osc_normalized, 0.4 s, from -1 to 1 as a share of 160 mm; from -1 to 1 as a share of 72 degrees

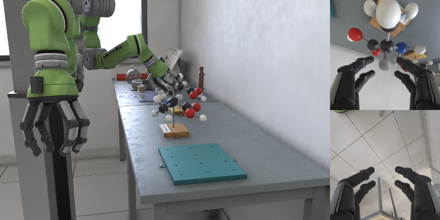R 203 -649 214, 7 -24 -97, 95 -27 14, 46, tips 18 -31 146, 18 31 147, -18 31 147, -18 -31 147. L 402 128 190, 54 44 -72, -70 71 -9, 50, tips 19 33 146, 18 -33 146, -18 -32 147, -18 31 147. Base. Camera 448 -1223 444, -6 97 -26, 100 6 0

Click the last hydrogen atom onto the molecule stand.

[0.000, 0.000, 0.000, 0.000, 0.000, 0.000, 0.28, 0.000, 0.000, 0.000, 0.000, 0.000, 0.000, 0.000, 0.000, 0.000, 0.000, 0.000, 0.000, -0.035, -0.130, 0.170, -0.013, -0.021, -0.029, 0.14, -0.001, -0.009, -0.003, 0.000, 0.031, 0.000, 0.000, 0.007, -0.002, 0.000, 0.000, 0.000, 0.000, 0.000, 0.000]
